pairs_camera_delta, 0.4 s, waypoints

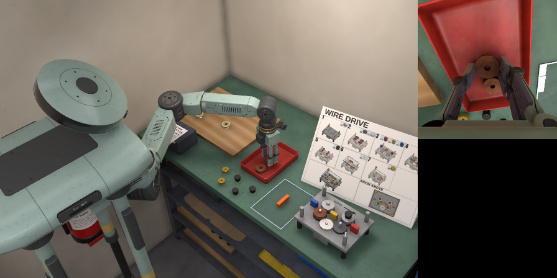R 238 72 1842, 10 75 66, 51 53 -68, 41. Camera 1335, -10 -74 -66

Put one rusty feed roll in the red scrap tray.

position x=+2 y=+10 z=+9 rotation rx=+0.2 ry=-0.1 rz=-0.3 grip=+13
